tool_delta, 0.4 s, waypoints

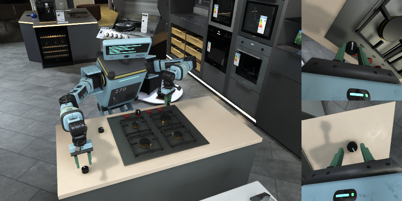R -350 886 899, 7 98 -18, -91 -1 -41, 51. L 126 863 1508, 0 100 -1, -65 -1 -76, 35. Base. Camera 1812, 0 49 87, 100 0 0

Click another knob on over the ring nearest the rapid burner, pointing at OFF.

R500500500 L469521498500500544488 B500500500
